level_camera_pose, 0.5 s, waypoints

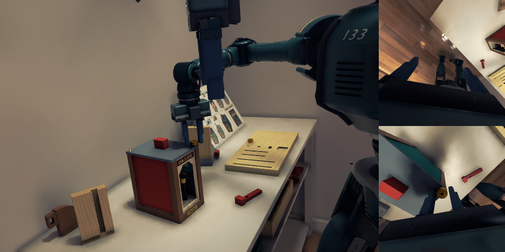R -20 316 914, 0 100 0, 94 0 33, 33. L 24 71 449, 0 100 0, -2 0 100, 110. Base. Camera 540, -3 28 96, 99 11 0
R495579478500600500594500533033 L506518362500600500498500600110 B500500500

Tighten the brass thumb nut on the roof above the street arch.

R495579478500600500503500600033
